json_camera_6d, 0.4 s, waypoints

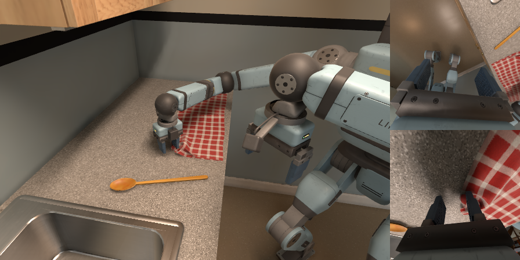R -98 59 849, -2 83 56, 82 -31 48, 45. L 158 60 462, -2 83 56, -57 -46 68, 94. Camera 1456, 2 -83 -56
{"right": {"position": [-0.098, 0.059, 0.849], "rotation": [-0.570, -0.465, 0.678, 0.822, -0.306, 0.481], "gripper": 0.045}, "left": {"position": [0.158, 0.060, 0.462], "rotation": [-0.823, 0.305, -0.480, -0.568, -0.464, 0.680], "gripper": 0.094}}

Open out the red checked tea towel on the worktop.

{"right": {"position": [-0.104, 0.064, 0.849], "rotation": [-0.570, -0.464, 0.678, 0.822, -0.306, 0.480], "gripper": 0.050}, "left": {"position": [0.158, 0.060, 0.462], "rotation": [-0.823, 0.305, -0.479, -0.568, -0.464, 0.680], "gripper": 0.094}}
